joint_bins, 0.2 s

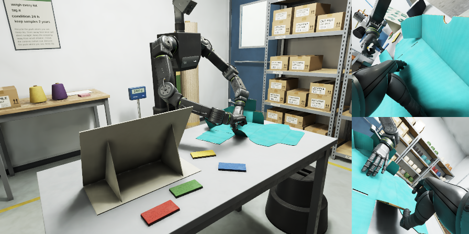R joints 23 28 -25 61 106 -57 -92, 541 -173 863, 22 45 -87, 36 79 50, 26, tips 13 13 90, 13 66 91, 5 37 63, -8 34 56, -18 33 50. L joints 39 29 -77 82 74 -40 -44, 427 23 804, 1 -2 -100, -13 99 -2, 81, tips 13 27 95, 20 -109 93, 3 -112 99, -13 -111 92, -33 -104 71. Torso joints 843. Base. Camera 960 -1264 1281, -59 75 -29, 80 60 -5

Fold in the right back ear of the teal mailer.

126 125 125 141 122 136 140 77 128 128 128 128 128 128 128 128 128 128 128 128 128 128 128 128 128 128 128 128 128 128 255 128 128 128 128 128 128 128 128 128 128 128 128 128 128 128 128 128 128 128
